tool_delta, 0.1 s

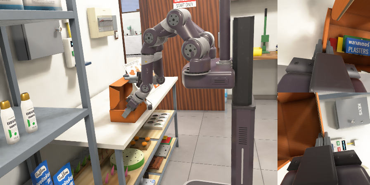R -109 341 1561, -95 -12 -28, 14 -99 -5, 6. L -124 510 1387, -61 76 20, 32 1 95, 13. Base. Camera 1339, -2 27 96, 100 9 0

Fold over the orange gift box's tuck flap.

R501491502482500488494 L499501500499500501487 B500500500
